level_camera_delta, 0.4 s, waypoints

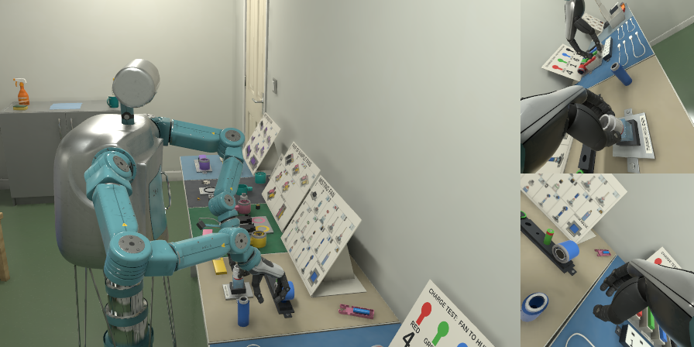R 39 787 1194, 0 100 0, 96 0 26, 28, tips 16 25 124, 24 68 125, 6 68 125. L -55 841 1424, 1 100 0, -65 0 76, 25, tips 15 -26 124, 24 -66 125, 6 -66 125. Base. Camera 920, 1 34 94, 100 -2 0

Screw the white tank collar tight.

R500500500500500500501t500499500i500500500m500500500 L501501500499573500486t501482495i498510497m500509497
